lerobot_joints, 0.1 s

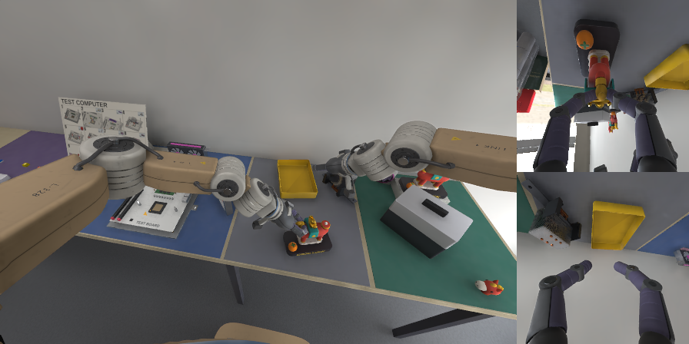R joints 91 19 -108 79 -38 -23 38, 602 -115 202, 63 24 -74, -30 95 5, 33, tips 0 -25 146, 0 25 147. L joints 75 11 -102 87 -33 -19 -1, 434 -53 122, 29 -56 -77, 90 44 2, 10, tips 0 11 145, 0 -15 145. Torso joints 589. Base. Camera 98 14 659, 69 13 -71, 18 -98 0
{"right_j1.pos": 90.8, "right_j2.pos": 19.3, "right_j3.pos": -108.1, "right_j4.pos": 79.1, "right_j5.pos": -38.3, "right_j6.pos": -22.6, "right_j7.pos": 38.4, "right_grip.pos": 26, "right_thumb_x.pos": 0.0, "right_thumb_y.pos": -24.8, "right_thumb_z.pos": 145.8, "right_index_x.pos": 0.0, "right_index_y.pos": 24.6, "right_index_z.pos": 146.6, "left_j1.pos": 74.8, "left_j2.pos": 10.8, "left_j3.pos": -102.0, "left_j4.pos": 86.6, "left_j5.pos": -33.2, "left_j6.pos": -19.5, "left_j7.pos": -1.1, "left_grip.pos": 8, "left_thumb_x.pos": 0.0, "left_thumb_y.pos": 11.5, "left_thumb_z.pos": 145.1, "left_index_x.pos": 0.0, "left_index_y.pos": -14.7, "left_index_z.pos": 145.2, "t1.pos": 589.5, "forward.pos": 0.0, "left.pos": 0.0, "turn_left.pos": 0.0}

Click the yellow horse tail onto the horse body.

{"right_j1.pos": 90.7, "right_j2.pos": 19.1, "right_j3.pos": -108.1, "right_j4.pos": 78.8, "right_j5.pos": -38.3, "right_j6.pos": -22.4, "right_j7.pos": 38.3, "right_grip.pos": 26, "right_thumb_x.pos": 0.0, "right_thumb_y.pos": -24.5, "right_thumb_z.pos": 145.8, "right_index_x.pos": 0.0, "right_index_y.pos": 25.4, "right_index_z.pos": 146.6, "left_j1.pos": 73.8, "left_j2.pos": 10.5, "left_j3.pos": -102.6, "left_j4.pos": 85.5, "left_j5.pos": -32.4, "left_j6.pos": -19.4, "left_j7.pos": -2.0, "left_grip.pos": 0, "left_thumb_x.pos": 0.0, "left_thumb_y.pos": -10.5, "left_thumb_z.pos": 133.1, "left_index_x.pos": 0.0, "left_index_y.pos": 17.3, "left_index_z.pos": 127.2, "t1.pos": 589.2, "forward.pos": 0.0, "left.pos": 0.0, "turn_left.pos": 0.0}
